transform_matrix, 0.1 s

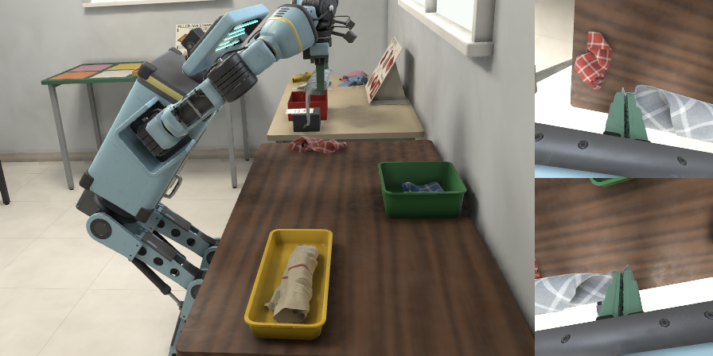R 546 -210 322, 0 1 -100, -1 -100 -1, 2. L 554 114 317, 0 1 -100, -1 -100 -1, 3. Base. Camera 582 -1757 645, -12 93 -35, 99 11 -6
right matrix: 1.000 -0.007 -0.001 0.546 -0.007 -1.000 0.007 -0.210 -0.001 -0.007 -1.000 0.322; gripper: 0.002
left matrix: 1.000 -0.013 -0.004 0.554 -0.013 -1.000 0.010 0.114 -0.004 -0.010 -1.000 0.317; gripper: 0.003
base: 0.000 0.000 0.000

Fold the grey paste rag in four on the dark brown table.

right matrix: 1.000 -0.006 -0.002 0.546 -0.006 -1.000 0.005 -0.210 -0.002 -0.005 -1.000 0.322; gripper: 0.003
left matrix: 1.000 -0.015 -0.004 0.554 -0.015 -1.000 0.011 0.114 -0.004 -0.011 -1.000 0.317
